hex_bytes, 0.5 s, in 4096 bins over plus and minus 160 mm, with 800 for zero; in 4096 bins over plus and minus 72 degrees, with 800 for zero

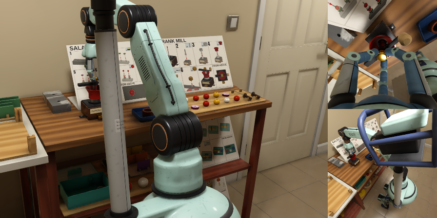R -273 432 1429, 0 100 0, 73 0 -68, 20, tips 0 -19 146, 16 6 145, -13 13 146. Base. Camera 600, 1 37 93, 100 -4 0

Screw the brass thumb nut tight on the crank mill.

809802780800800805B508006B285396B85C8626EF946878800800800
